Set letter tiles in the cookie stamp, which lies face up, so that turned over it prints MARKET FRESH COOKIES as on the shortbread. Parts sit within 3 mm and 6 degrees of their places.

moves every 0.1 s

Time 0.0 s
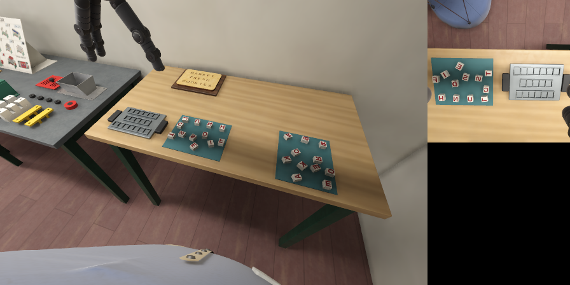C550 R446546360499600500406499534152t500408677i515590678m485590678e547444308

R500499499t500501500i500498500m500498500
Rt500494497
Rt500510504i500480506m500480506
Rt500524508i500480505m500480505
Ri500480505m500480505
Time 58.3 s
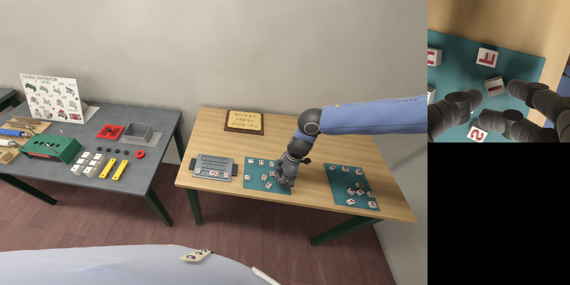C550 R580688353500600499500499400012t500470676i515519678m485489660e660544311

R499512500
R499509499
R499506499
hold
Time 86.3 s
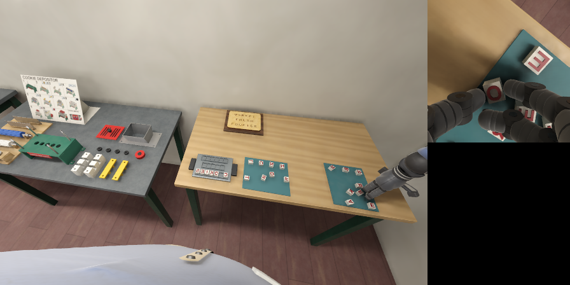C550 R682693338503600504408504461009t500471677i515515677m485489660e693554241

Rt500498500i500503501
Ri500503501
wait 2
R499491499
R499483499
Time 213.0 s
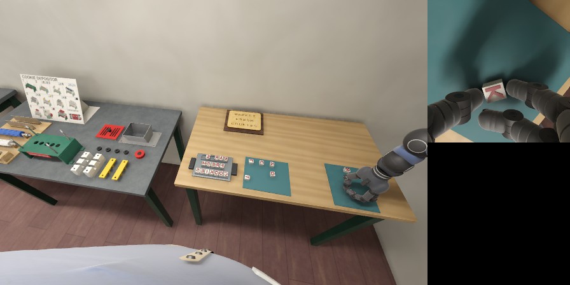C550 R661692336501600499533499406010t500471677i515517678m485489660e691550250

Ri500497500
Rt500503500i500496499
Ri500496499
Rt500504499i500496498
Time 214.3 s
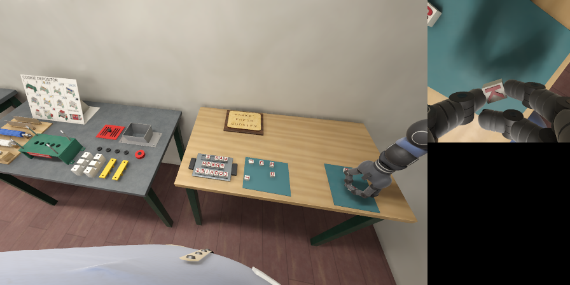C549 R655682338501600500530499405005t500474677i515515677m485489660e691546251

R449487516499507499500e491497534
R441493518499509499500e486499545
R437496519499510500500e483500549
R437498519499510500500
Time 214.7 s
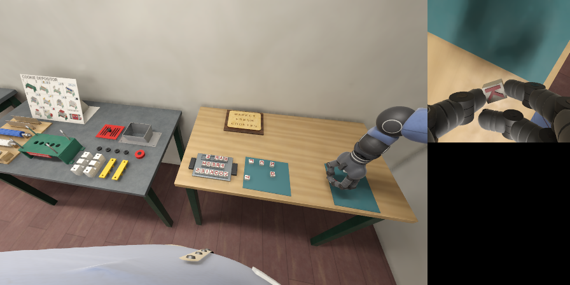C550 R633679345501600498518498402005t500474677i515515677m485489660e686544268

R437498519500510500500
R437499518500509500500
R437498519500509500500e473505550
R437499519499510500500e469505551
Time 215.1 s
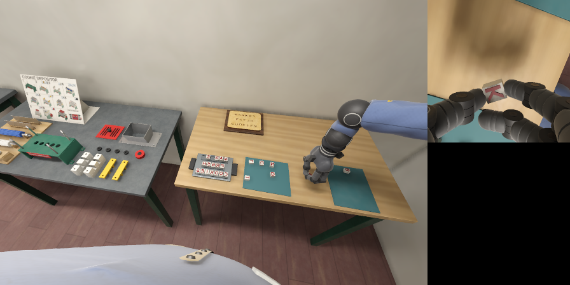C550 R607679353501600497505497400005t500474677i515515677m485489660e675547289

R436498520500510500500e466507550
R436500519499510500500e466511547
R437497520500510500500e465508545
R437500519500509500500e462510544
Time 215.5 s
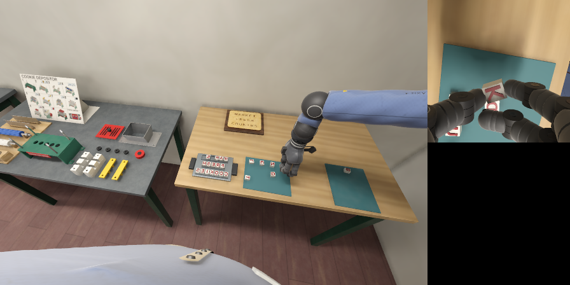C550 R581678361501600496490496401005t500474677i515515677m485489660e660549310

R438498519500509500500e460508542
R437498519500510500500e457509541
R437499519500510500500e456510537
R437499519500510501500e455510535
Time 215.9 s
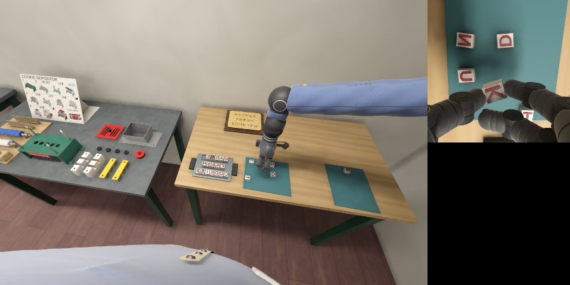C550 R559679369501600496478496403005t500474677i515515677m485489660e642552328

R437498520500510501500e451502535
R437499519500509500500e445492535
R437499519500509500500e445496532
R437499519500510500500e446504528
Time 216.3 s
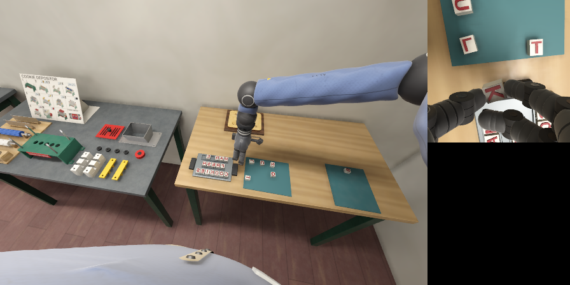C550 R530678378500600495463495407005t500474677i515515677m485489660e619551342

R438501518500510500500e445504525
R439504518500509500500
R447508516500508501500
R457511513500507501500e458503513
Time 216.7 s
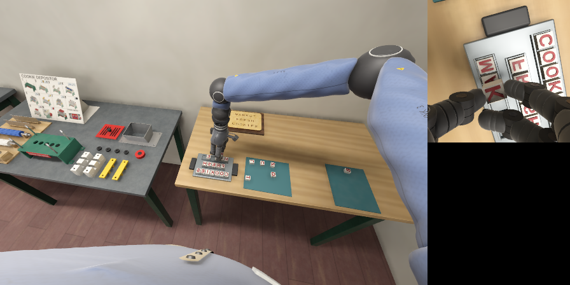C550 R505681386499600493451494413005t500474677i515515677m485489660e597554351

R472512509501505500500
R482509505
R492506501501501501500
hold
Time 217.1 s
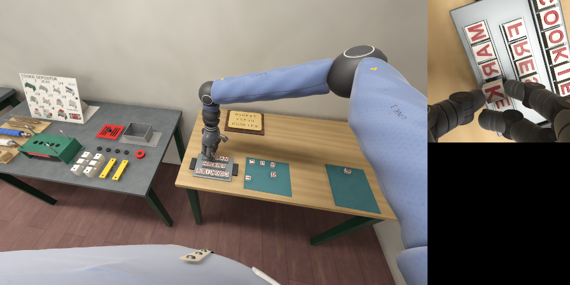C550 R497685388499600494447494416005t500474677i515515677m485489660e588555353

hold
R499499499500500500500
hold
R498500499
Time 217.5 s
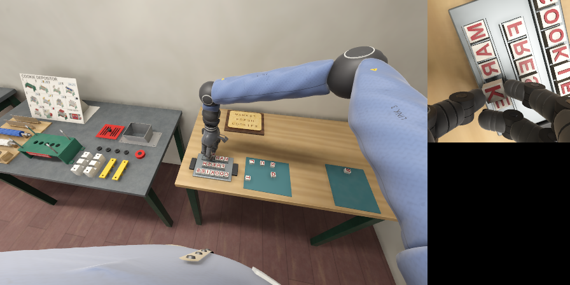C550 R497685389498600494447494416005t500474677i515515677m485489660e588555353

R498503499
R498507498
R499508498
R499507499
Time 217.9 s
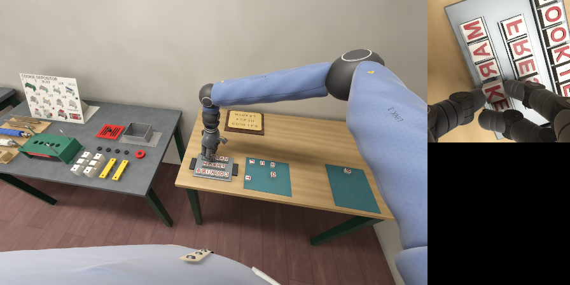C550 R497688388498600494447494416005t500474677i515515677m485489660e587557353

R499504500
R499502499
R499502499
R499502499
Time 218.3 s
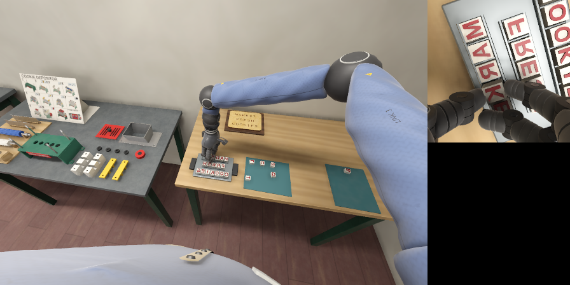C550 R497689388498600494447494416005t500474677i515515677m485489660e587558353

hold
hold
Rt500497500i500502500
hold
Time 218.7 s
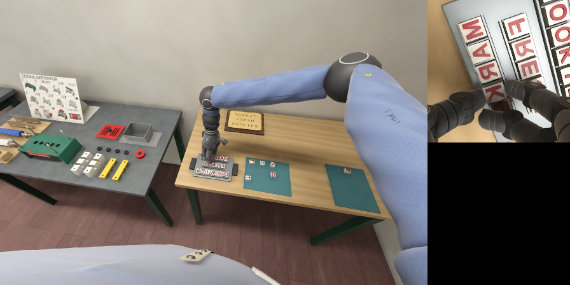C550 R497690388498600494446494416006t500474676i515516677m485489660e587558353

Rt500498499i500502500
Rt500497500i500502500
Rt500498500i500502500
hold
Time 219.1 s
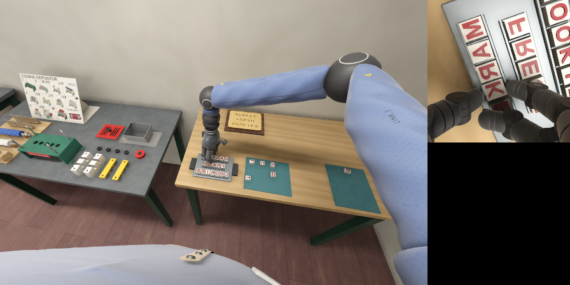C550 R497690388498600494447494416011t500471676i515518677m485489660e587559353

hold
hold
Ri500502500
Ri500502501
Ri500503501
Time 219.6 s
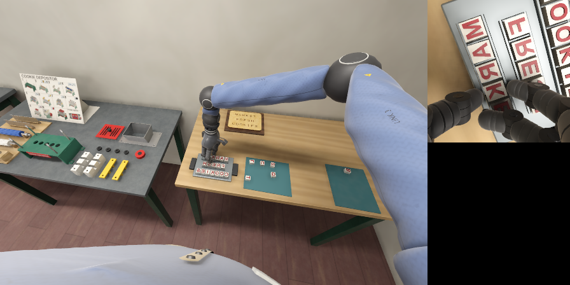C550 R497690388498600494447494416011t500470676i515519677m485489660e587559353

hold
Ri500502501
R499492499
R499484498500501500500
R503480497500504500500i500500501
